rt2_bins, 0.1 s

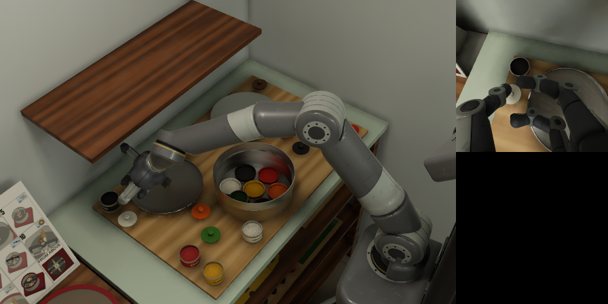R 800 147 102, 56 5 -83, 3 -100 -4, 68, tips 0 -53 176, 30 -16 152, 0 39 178, -30 -23 134. Base. Camera 4 872 1321, 37 -58 -73, -86 -50 -4

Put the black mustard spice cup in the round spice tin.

0 140 135 125 128 128 114 140 128 128 128 128 128 128 128 128 128 128 128 128 128 128 128
